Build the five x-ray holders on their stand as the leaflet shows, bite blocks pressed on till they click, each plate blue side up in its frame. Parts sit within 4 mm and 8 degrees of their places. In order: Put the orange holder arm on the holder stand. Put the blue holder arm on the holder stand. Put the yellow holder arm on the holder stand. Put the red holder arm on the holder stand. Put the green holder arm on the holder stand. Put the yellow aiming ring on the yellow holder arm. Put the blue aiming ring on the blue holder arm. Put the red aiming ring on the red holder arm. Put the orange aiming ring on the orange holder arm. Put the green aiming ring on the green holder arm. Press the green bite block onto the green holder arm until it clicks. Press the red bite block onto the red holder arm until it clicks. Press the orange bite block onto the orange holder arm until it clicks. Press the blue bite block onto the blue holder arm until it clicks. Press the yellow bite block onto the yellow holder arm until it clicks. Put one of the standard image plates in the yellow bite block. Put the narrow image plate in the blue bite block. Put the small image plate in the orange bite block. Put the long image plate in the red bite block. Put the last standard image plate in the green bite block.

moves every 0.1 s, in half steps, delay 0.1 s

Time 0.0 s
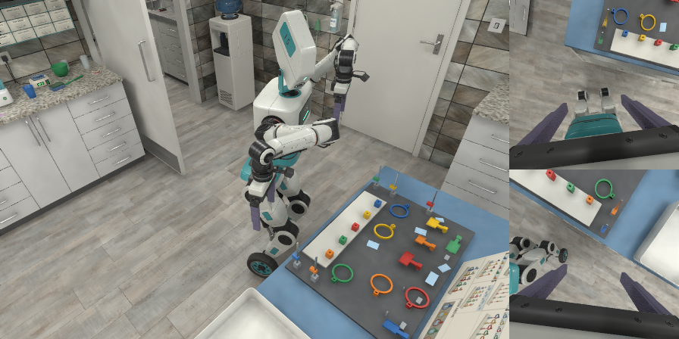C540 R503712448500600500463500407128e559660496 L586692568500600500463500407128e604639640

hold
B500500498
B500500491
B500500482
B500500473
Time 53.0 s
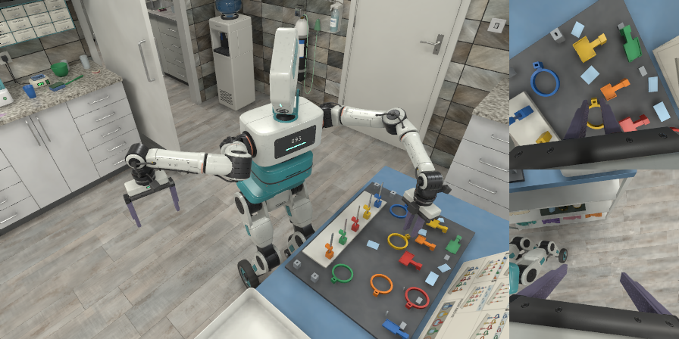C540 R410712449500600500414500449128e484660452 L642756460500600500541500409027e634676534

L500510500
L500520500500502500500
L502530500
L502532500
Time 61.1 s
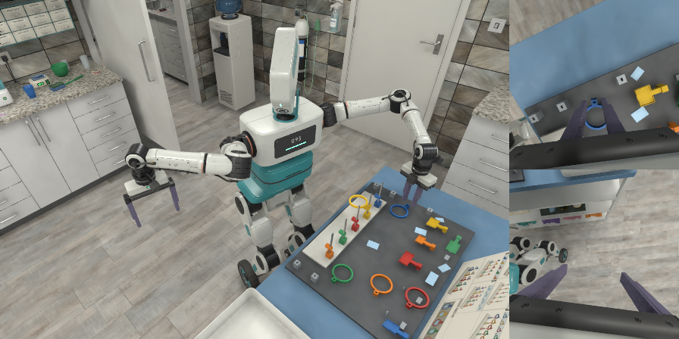C540 R410712449500600500414500449128e484660452 L656759501500600500551500414034e652678575

L502524499
L500516500
L500508500
hold
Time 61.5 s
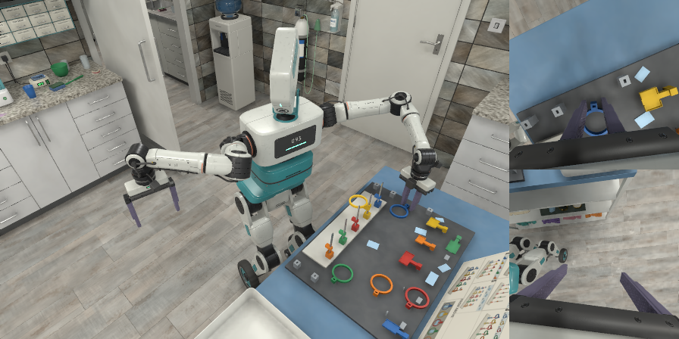C540 R410712449500600500414500449128e484660452 L656764501500600500551500414034e652680574

hold
hold
L500500500500500500466
hold
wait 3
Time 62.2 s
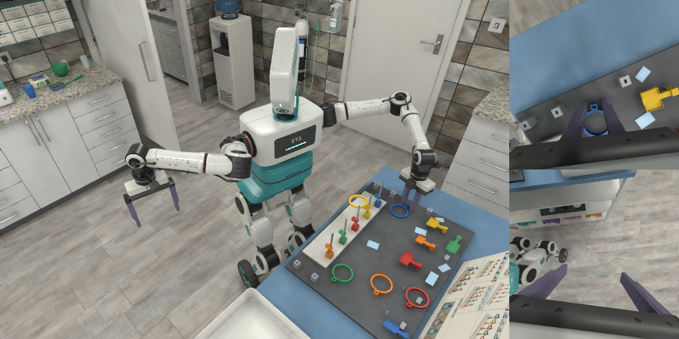C540 R410712449500600500414500449128e484660452 L656764501500600500551500414022e652680574

hold
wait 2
L500492500
L500474500
L500448500
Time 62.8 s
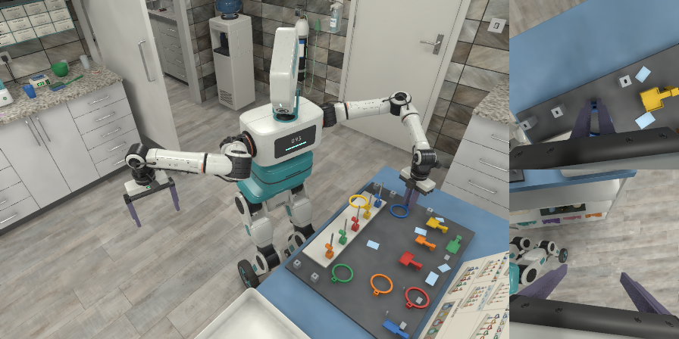C540 R410712449500600500414500449128e484660452 L656763501500600500551500414014e652679574

L500418500
L500398500502510500500
L500392500502528499500e488460499
L492394500500550498500e488460499
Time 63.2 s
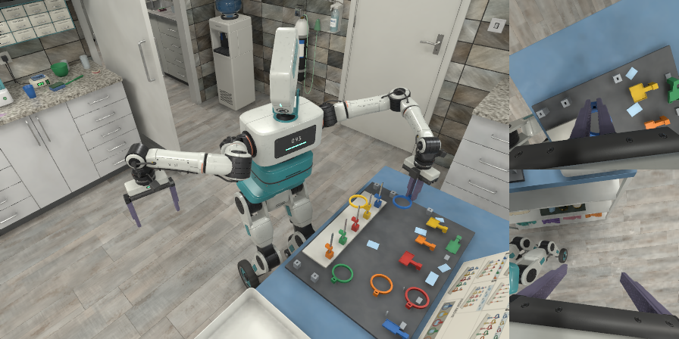C540 R410712449500600500414500449128e484660452 L656747501500600500548500413014e651675576

L480398499500568500500e488466499
L459416500500578500500
L434440500500580498500
L413466502500582498500
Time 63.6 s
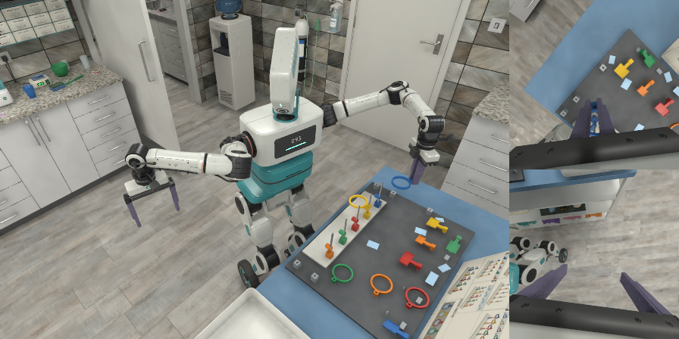C540 R410712449500600500414500449128e484660452 L649724501501600499495499400014e648666576

L401488501500584498500
L405500502500574498500e495488488
L419504501502556500500e493486488
L446510501501536502500
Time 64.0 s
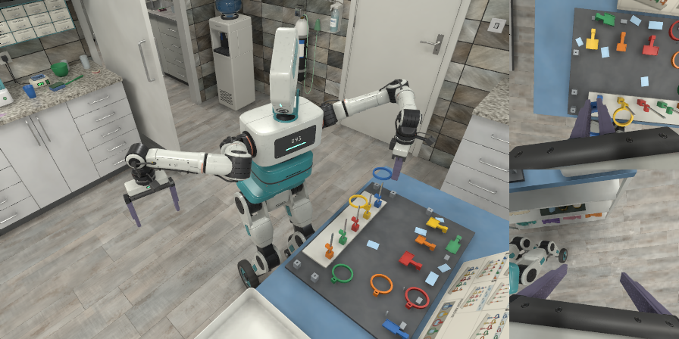C540 R410712449500600500414500449128e484660452 L631721501503600498445500416014e647665575

L473518502500518502500
L491518502500508500500
L498508500
hold
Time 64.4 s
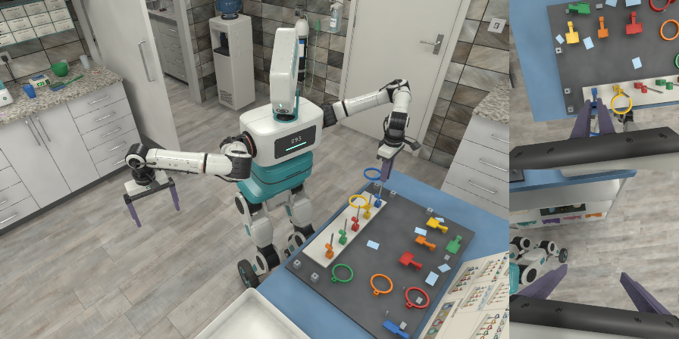C540 R410712449500600500414500449128e484660452 L624724502503600498430500428014e647665573

hold
hold
L502510500500500502500
L502520500
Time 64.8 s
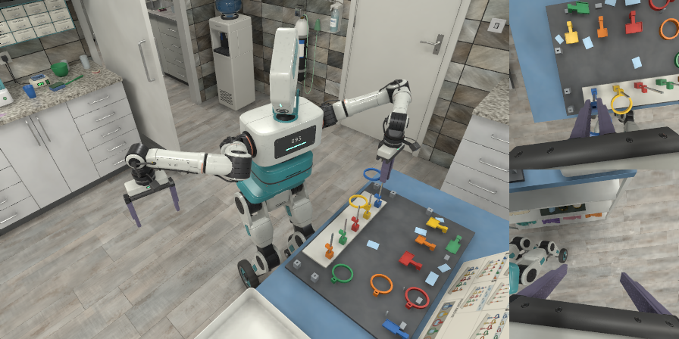C540 R410712449500600500414500449128e484660452 L623724501503600498430500428014e647665573

L502526500
L500532500
L500548498
L502564499
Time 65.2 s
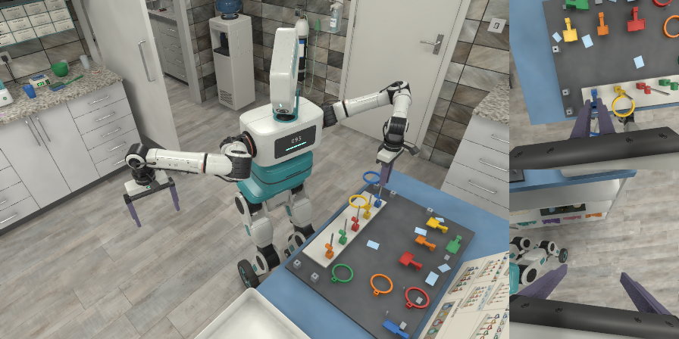C540 R410712449500600500414500449128e484660452 L624731501502600498430500428014e649668573

L502566499
L500560500e506516499
L500542500
L500524498
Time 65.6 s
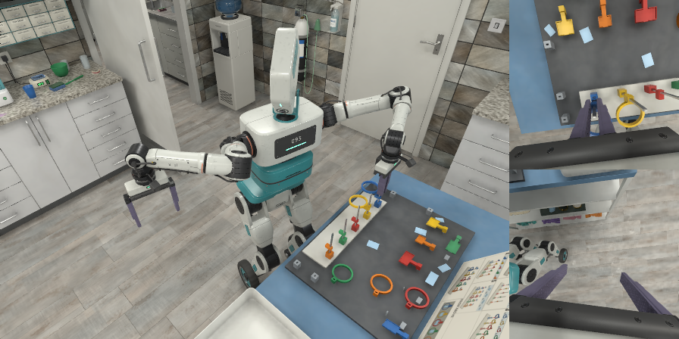C540 R410712449500600500414500449128e484660452 L624745501502600498430500428014e650672572

L500512500
hold
hold
L500502500500500500520
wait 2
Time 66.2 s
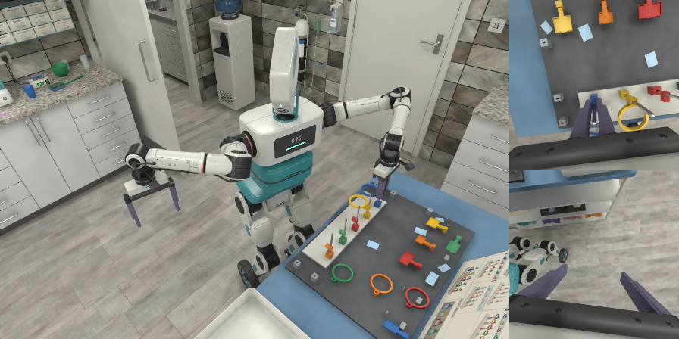C540 R410712449500600500414500449128e484660452 L624746501502600498431500428014e650673572

hold
hold
hold
L500492500
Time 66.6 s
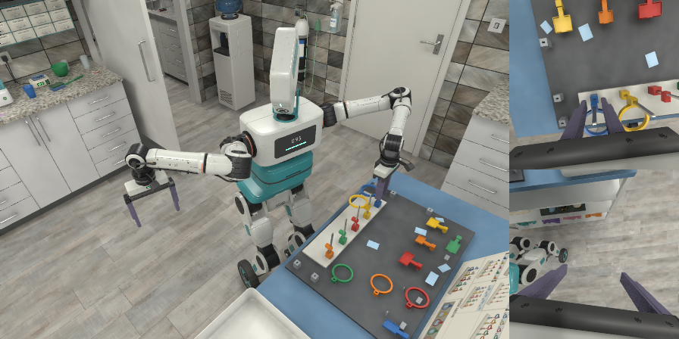C540 R410712449500600500414500449128e484660452 L624747501502600498430500428034e650673572

L500478500
L500452500
L500424500
L500410500
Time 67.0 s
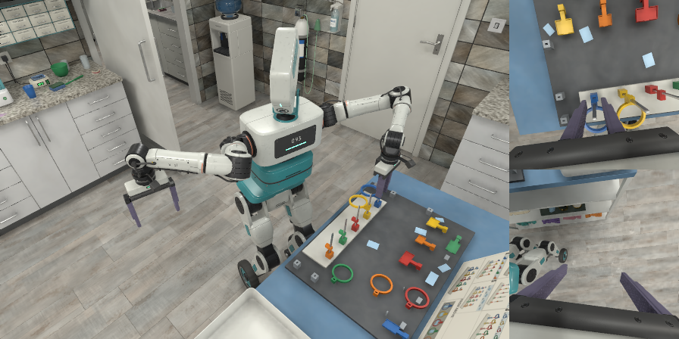C540 R410712449500600500414500449128e484660452 L624739501502600498430500428034e649670573

L500412500e485464501
L500430500e486468499
L500452500
L500474500
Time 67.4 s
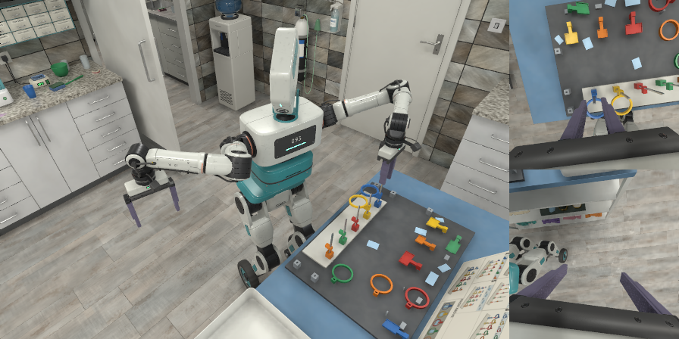C540 R410712449500600500414500449128e484660452 L624722501502600498430500428034e647664573

hold
hold
hold
hold
hold
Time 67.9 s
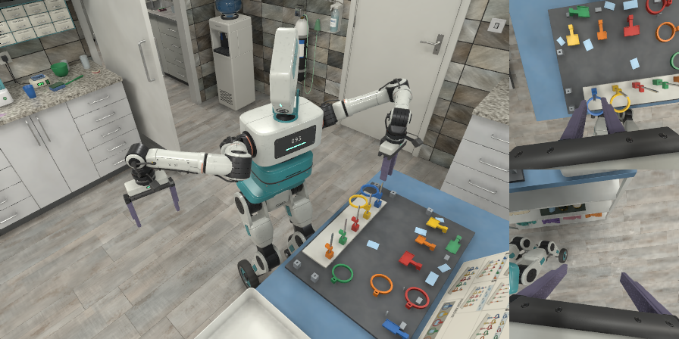C540 R410712449500600500414500449128e484660452 L624720501502600498430500428034e647664573

hold
L502502499
hold
L500500500
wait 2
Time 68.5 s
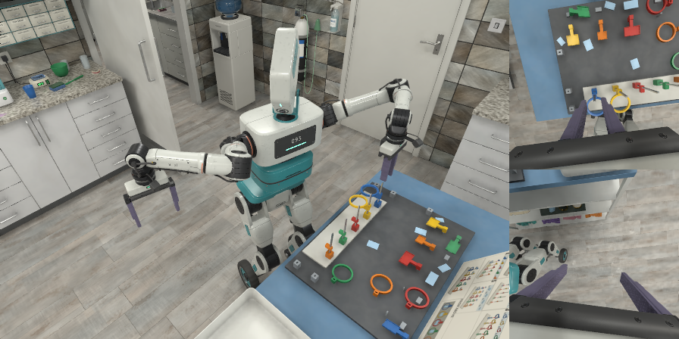C540 R410712449500600500414500449128e484660452 L624720501502600498430500428034e647664573

B500500495
B500500486
B500500475
R498500501 L499500498 B500500465
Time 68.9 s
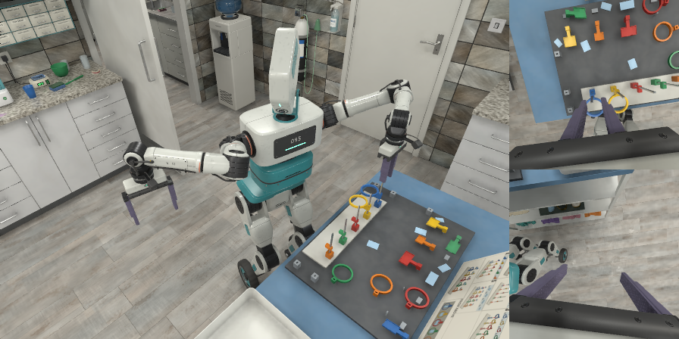C540 R406712453500600500412500453128e479660454 L622720497502600498428500431034e647664568

B500500457
B500500449
B500500441
R498502501 L498500500 B500500434
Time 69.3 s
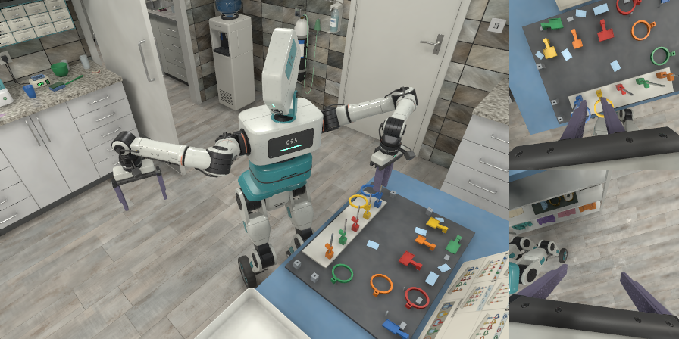C540 R390712472500600500406500467128e463660461 L610720482501600498418500443034e646664548

B500500429
B500500426
B500500423
B500500421
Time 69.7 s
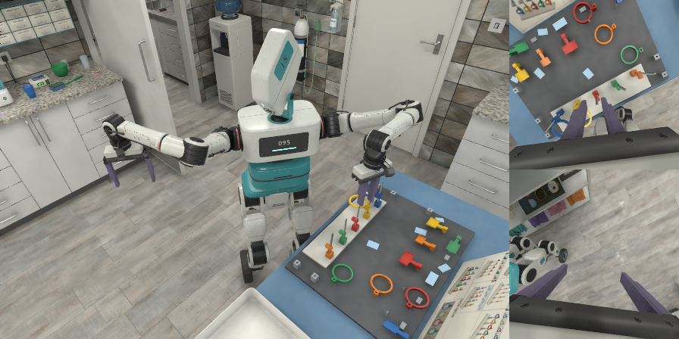C540 R373712503500600500401500489128e441660476 L590720463501600498407500463034e640664519

B500500421
B500500422
B500500424
B500500428
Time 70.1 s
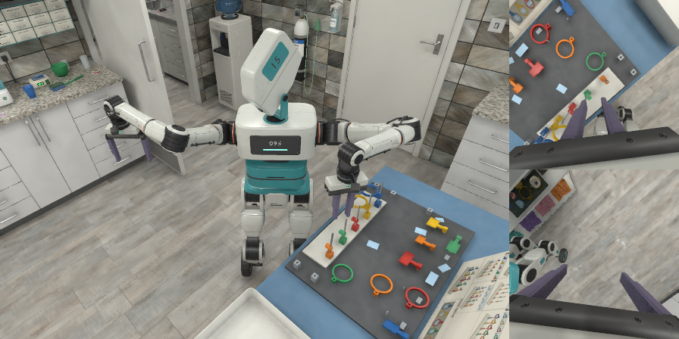C540 R364712535500600500401500510128e427660492 L567720450500600497401500483034e630663498

B500500433
B500500440
B500500447
R500498498 B500500455
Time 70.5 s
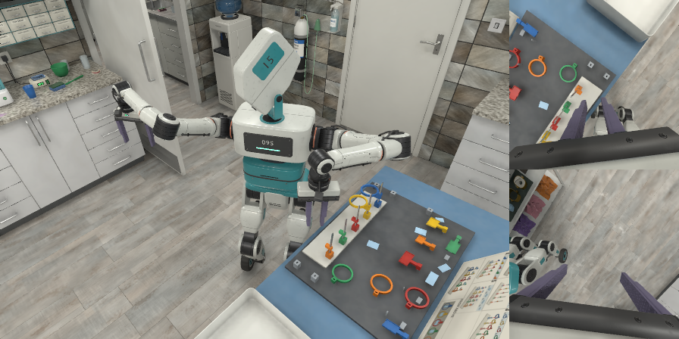C540 R362712569500600500405500531128e413660516 L542720442500600497400500505034e611663472

B500500463
L502500500 B500500473
R500500498 B500500483
R501500496 L504500499 B500500492
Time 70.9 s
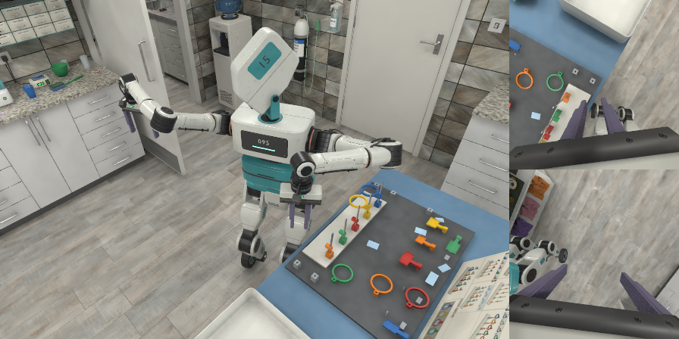C540 R363712582500600500408500539128e409660525 L532720441500600497401500513034e603664465

L502500499
hold
hold
hold
L512506493500492500500
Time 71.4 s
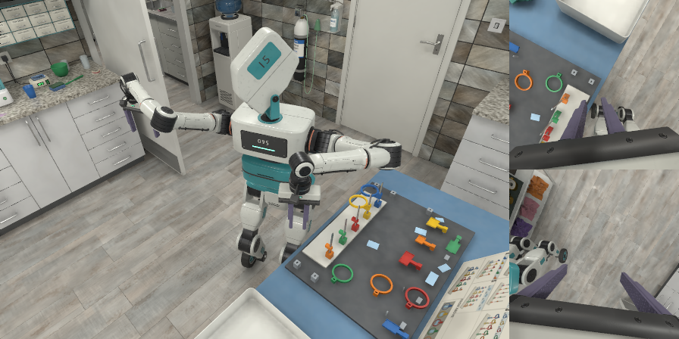C540 R363712583500600500408500540128e409660526 L531720440499600497401500514034e603664464

L529512482500482500500
L555522468500466500500
L576530457500450500500
L591538448500438500500
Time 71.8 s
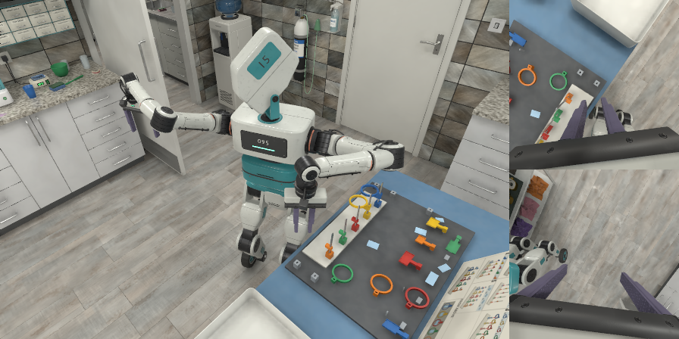C540 R363712583500600500408500540128e409660526 L540723435500600497400500495034e610669467

L596540443500428500500e550532524
L598540444500422500500e543528525
L598540444498418500500e538528522
L596540443498416500500e531528518
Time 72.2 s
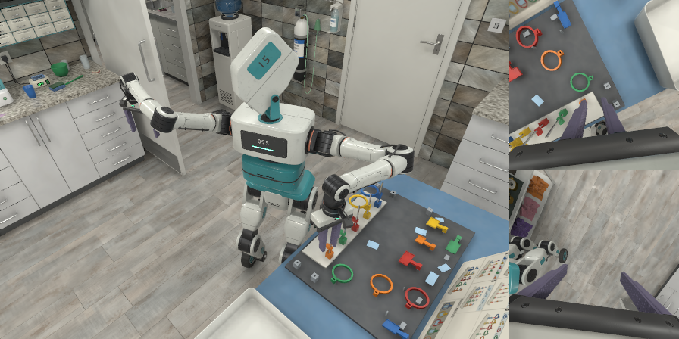C540 R363712583500600500408500540128e409660526 L558731425500600498414499449034e618674471

L596540443498416500500e523526514
L596540445500416500500e516520510
L596540445500414500500
L596540443500416500500
